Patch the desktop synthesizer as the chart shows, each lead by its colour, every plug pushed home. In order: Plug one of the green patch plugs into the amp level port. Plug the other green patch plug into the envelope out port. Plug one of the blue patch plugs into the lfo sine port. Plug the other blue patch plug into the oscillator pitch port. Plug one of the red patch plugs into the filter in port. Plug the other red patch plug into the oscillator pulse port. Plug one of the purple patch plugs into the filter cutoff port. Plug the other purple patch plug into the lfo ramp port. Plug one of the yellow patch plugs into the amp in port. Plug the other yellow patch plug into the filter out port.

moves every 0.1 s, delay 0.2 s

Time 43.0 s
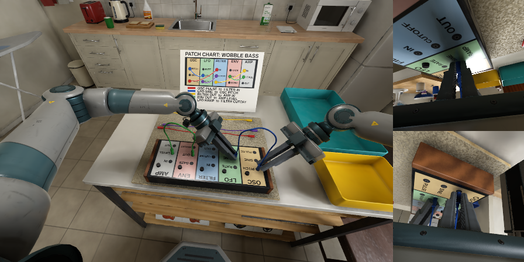C547 R555623321432571484524501403011e659560272 L535624332566568469543499590010e407570342 E506547

R499509499
R499507499
R499503499
R499499499
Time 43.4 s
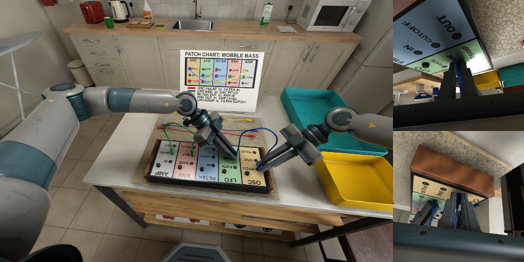C547 R555624321431570483525501403010e659560272 L535624332565569469543499590010e407570342 E506547

R499498499
hold
hold
L498499499
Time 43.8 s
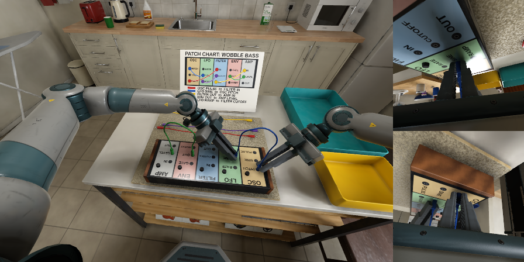C547 R555624321432572483525501403010e658560271 L535624332565569469543499590010e407569341 E506547

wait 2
L498498499
R499498499500500500510 L498498499500500500510
R499498499500500500507 L498498499500500500506
hold
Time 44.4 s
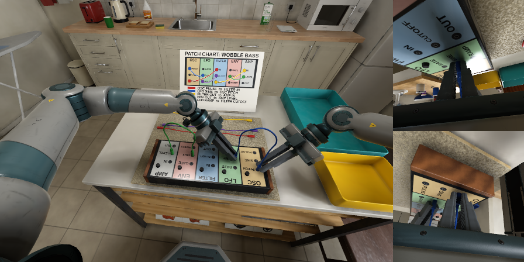C547 R555624320432572483524501403020e658560271 L535624331565569469543499590020e406569341 E506547

hold
R501498499 L499498500
R503495500 L496495501
R507488501500500499500 L492488503
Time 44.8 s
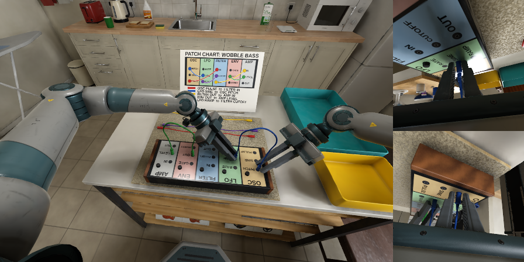C547 R555623321432572483524501403017e658560271 L535623332565569469543499590016e406569341 E506547

R511478502500501498500 L486479506
R513471504500502496500 L482471510
R512468506501503493500 L481466516
R508471510501503492500 L480464523
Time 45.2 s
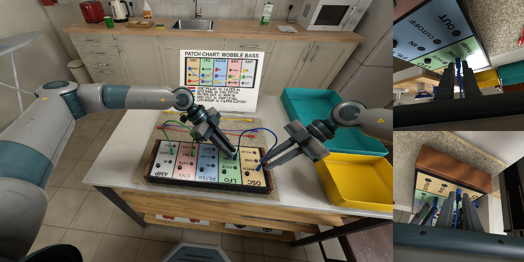C547 R559617321434573484523500403017e659557269 L531617334565569469543499590016e403566340 E506547

R504476515500503491500 L480464531500500501500
R502483520500504491500 L478467538501500504500
R501489523500504491500e489485524 L475471546503499510500e505468504
R500494524501504491500 L473478550504498515500
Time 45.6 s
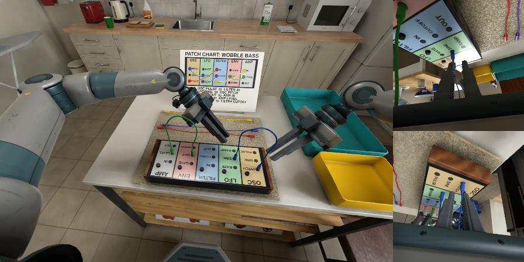C547 R561609327441580487519498402017e658552272 L524605344564570470543500590016e399560340 E506547

R500497523501504491500 L472483551506497519500
R501499524501504491500 L471489551507496521500
R500499524501504491500 L470494549507496522500
R501499525501504491500 L466498545507496522500e525468505
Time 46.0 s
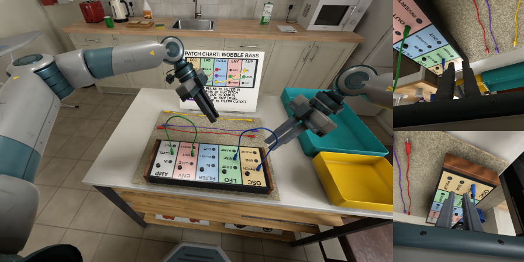C547 R562607336450586491514497401017e654547280 L513598364547585477540503592016e404547341 E506547

R500499524501504491500 L461500538507496522500e519470502
R500499525501504490500 L454500530507496522500e513472500
R500499524501504490500 L448500521508496523500e505474497
R500499524501504491500 L444500514508496523500e500475495
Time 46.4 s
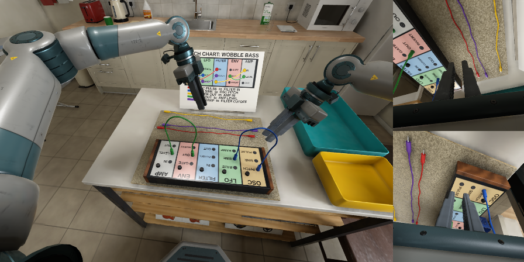C547 R562607344458591493509496400017e649544288 L502598376528595484535506594016e410536342 E506547

R501499524501504491500 L441500509507497522500
R500499524501504491500 L440499506507496522500
R500499525501504490500 L439499506507496522500
R500501525501504490500 L441501505507496522500
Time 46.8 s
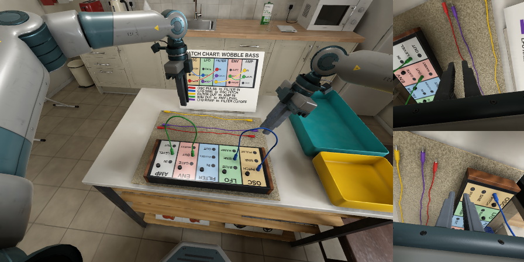C547 R563607354469595495503496400017e644541295 L479598381499600494528506596016e408528340 E506547

R501504524501504491500 L444503505506497522500
R501507524501504491500e478492522 L451510503506497522500
R501510524501504491500e478495522 L460518502506496522500
R501512521501504491500e478496521 L471529501506496523500
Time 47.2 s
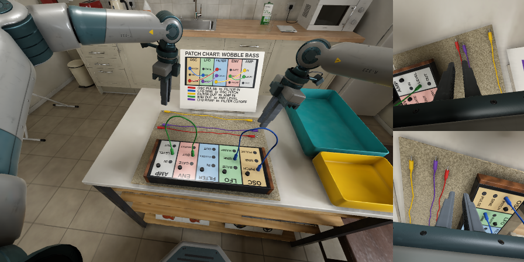C547 R563609362479598497499497400017e637538303 L462600382476597500523506597016e406524338 E506547

R501514517501504491500 L482536500507496523500
R501514511501504491500 L491541499507497522500e543519516
R500513506501504491500 L497542498507497522500e549522516
R500513501501504491500 L499542497506497520500
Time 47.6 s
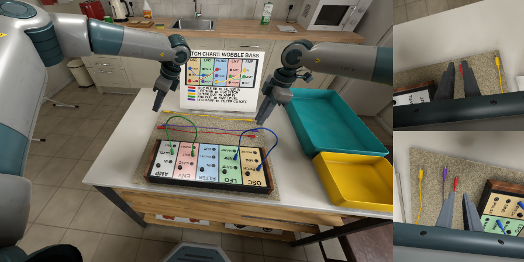C547 R563614369490600498493498400017e630537309 L454613383448585505516504599016e415527341 E506547

R499513499501503492500 L500540497506497518500
R500511498501502494500 L500534497505498514500
R499508499 L500525498503499508500
R499504499501501498500 L499515498
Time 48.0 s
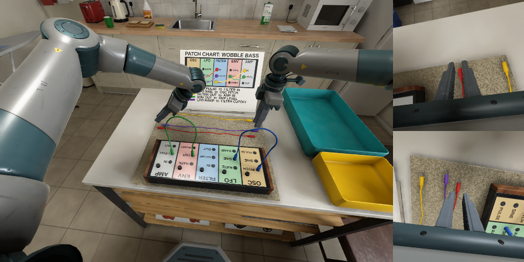C547 R563619369499600499490499401017e626537312 L454626382432573508512501599016e431537346 E506547

hold
hold
hold
L500500499500500500500
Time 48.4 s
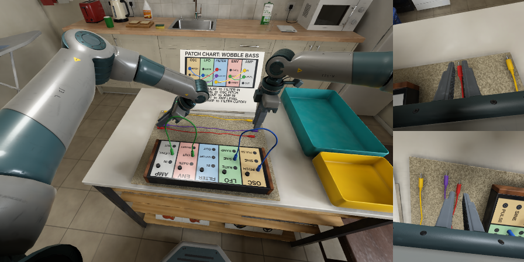C547 R563620369500600500489500401017e626537313 L454630382430571508512500599016e433540347 E506547

hold
hold
hold
hold
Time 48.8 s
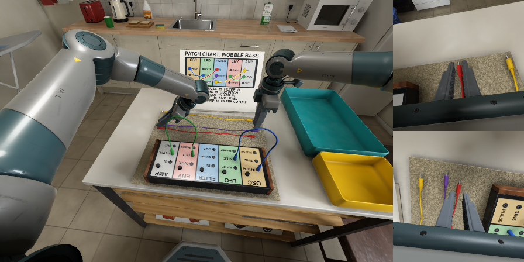C547 R563620369500600500489500401017e625537313 L454630382430571508512500599016e433540347 E506547

hold
L499502499
L499505499501500501500
L499510499
L500513499
L499513498
L499511498
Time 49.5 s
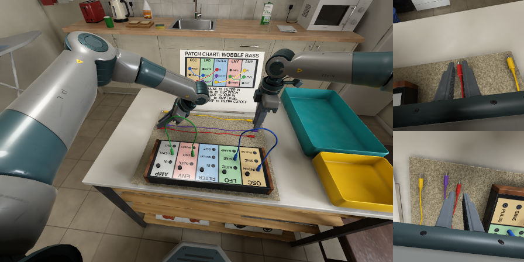C547 R563620369500600500489500401017e625537313 L454633382430570509512500599016e434542347 E506547

L499507498
L499506498
L499504500499500499485
hold
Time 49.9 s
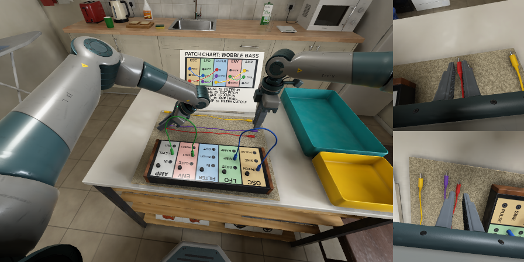C547 R563620369500600500489500401017e625537314 L454636382429570509512499599016e435544348 E506547

hold
R499498498500500500500
L499498498
R499499499500500499500
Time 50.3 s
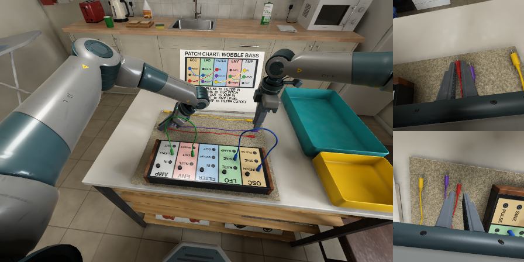C547 R563620369500600500489500401017e625537313 L454637381430570508512500599011e435544347 E506547

R499500499499500494500 L501496499500500496500
R499500499498500488500 L503492499499500490500
R499502499498500482500 L504488498498500483500
R499504499498500479500 L504487498497500479500
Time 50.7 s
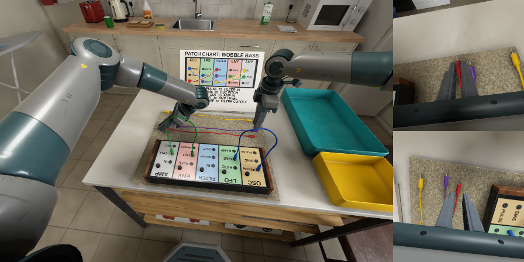C547 R563621369506600499489499401017e622536315 L455635381433573508512500599011e432543347 E506547

R499507499498500477500 L505486498497500477500
R499510499498500477500 L506485498497500476500
R500512500498500476500 L507485498497500476500
R500512499497499476500 L506485498497500476500
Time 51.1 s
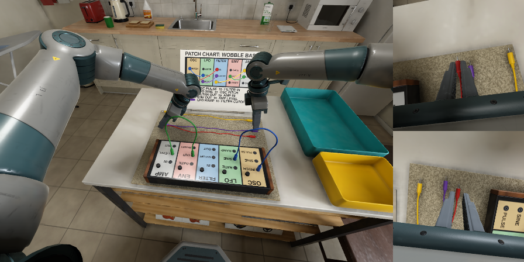C547 R563623369528596496489500401017e608534324 L457632381451587506512500599011e417538344 E506547

R500511499497499476500 L505488498497500476500
R500511499497500477500 L503492499497500475500
R500510499498500479500 L502495499497500478500
R500507499499500483500 L501497499498500482500e469510487
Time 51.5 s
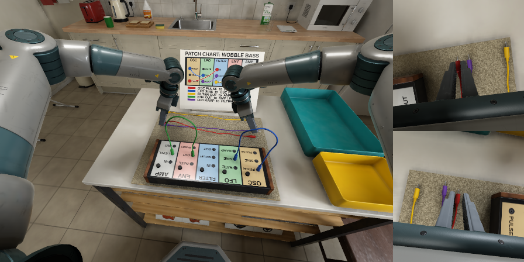C547 R564627369554584493489499401017e590537331 L459627381478598503512500599011e400538338 E506547

R500504499499499488500 L501498499498500487500
L501499498499500493500
hold
hold
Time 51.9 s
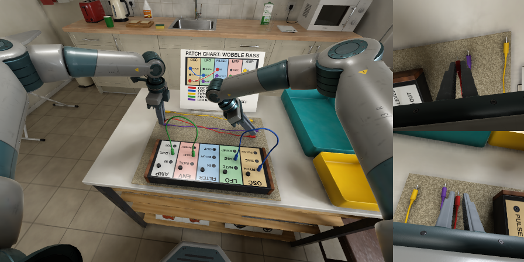C547 R564630369569571492489499401017e580541334 L459626381499600500512500599011e391541334 E506547

hold
L501499499
R501499499 L502499499
R502499498
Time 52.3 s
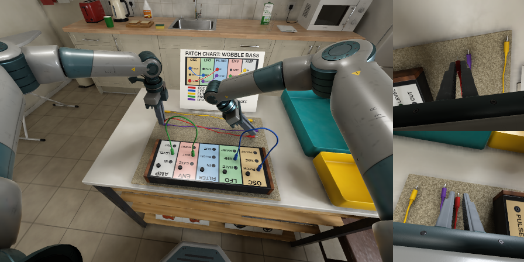C547 R564630369570571492489499401017e580541334 L459626381500600500512500599011e390541334 E506547

hold
hold
hold
hold
R500502499501500499500
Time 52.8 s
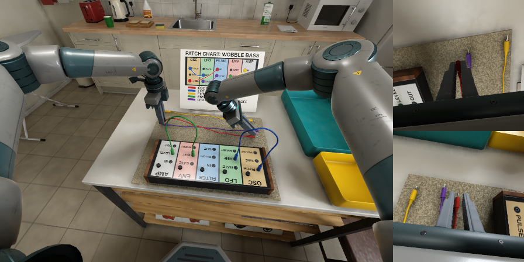C547 R564630369570571492489499401017e580541334 L460626381500600500512500599011e390541334 E506547

R500506499501499499500
R500512499
R500516499
R500515499
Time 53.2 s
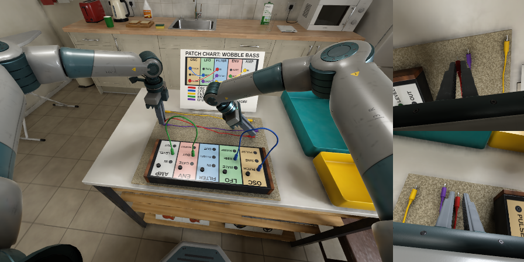C547 R564632369571570493490500400017e579542334 L460626381500600500512500599011e390541334 E506547

R501511499
R501505499
R501502499
hold
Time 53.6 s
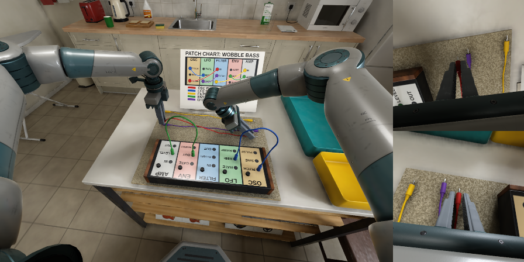C547 R564636369571570493490500400017e579545335 L460626381500600500512500599011e390541334 E506547

R501499499500500500482
R501499499
hold
hold
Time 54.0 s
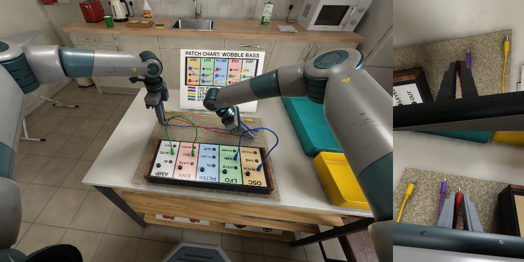C547 R564636369571570493490500400010e579545335 L460626381500600500512500599011e390541334 E506547

hold
L502499498500500496500
L504499498499500492500
L506499498498500486500
R500498499501500501500 L508498499498500481500
R500494499501500502500 L509495498497500478500
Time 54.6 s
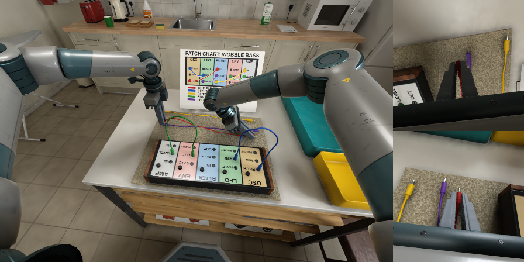C547 R564636369571570493490500400010e578545335 L460626380506600499512500599011e387543332 E506547

R500487499501500504500e506488498 L510490498497500477500
R501476500501500509500 L511482498497500477500
R501466501501500515500 L513474499497500477500
R502459501502500520500 L517469500497500477500
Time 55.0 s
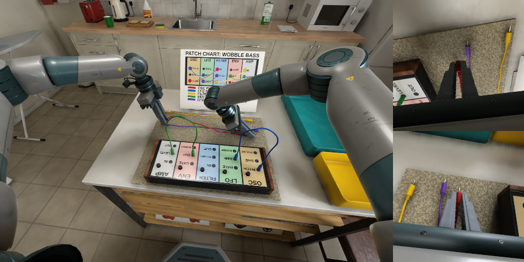C547 R564634369569572494490501400010e582541334 L464625380531595496513500599011e378549327 E506547

R501455501502500522500 L523465500497500477500
R500454497502500523500 L530465499497500477500e496511497
R499453494502501523500 L536465498497500479500e503512502
R498454488502501523500 L544465497498502484500e512506509
